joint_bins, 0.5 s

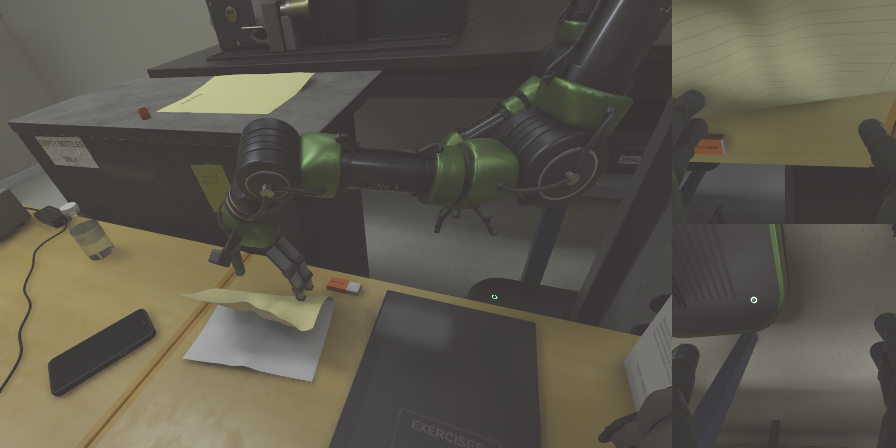R joints -30 0 66 21 -107 33, 275 -69 587, -11 -8 -99, 99 -5 -10, 126, tips 0 -75 146, 12 74 147, -12 74 147. L joints 29 12 94 21 -72 148, 550 435 827, 0 -1 -100, 100 -5 0, 115, tips 0 67 146, 12 -65 147, -12 -66 147. Torso joints 611. Camera 252 729 1219, 38 -70 -60, -91 -38 -13

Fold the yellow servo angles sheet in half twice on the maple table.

128 128 128 128 128 128 255 128 128 128 128 128 128 128 128 128 123 125 129 100 140 171 254 128 132 128 128 123 128 128 124 128 128
